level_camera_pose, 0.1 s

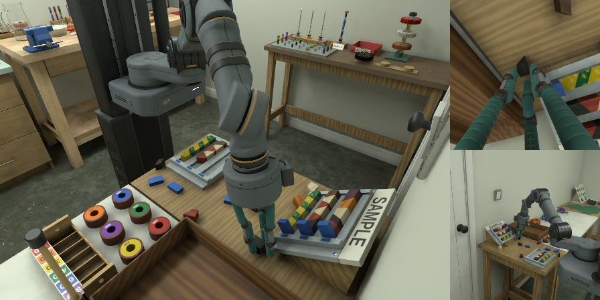R 72 503 349, 16 98 -14, 37 7 93, 27. Base. Camera 531, -1 59 80, 100 1 0
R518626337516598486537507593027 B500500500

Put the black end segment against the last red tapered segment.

R518622337515598486537507593022
